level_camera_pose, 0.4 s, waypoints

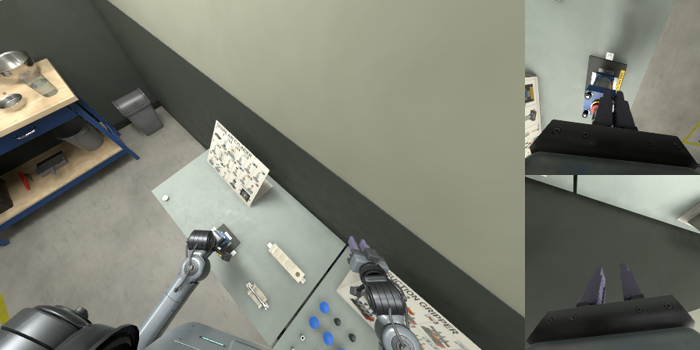R 342 678 56, 18 71 68, -97 1 26, 30. L -201 822 56, 0 100 0, -67 0 -74, 9. Base. Head 15 64. Camera 992, 0 90 44, 100 0 0
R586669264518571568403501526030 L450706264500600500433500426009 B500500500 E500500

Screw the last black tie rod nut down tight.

L448706263500600500401500512006
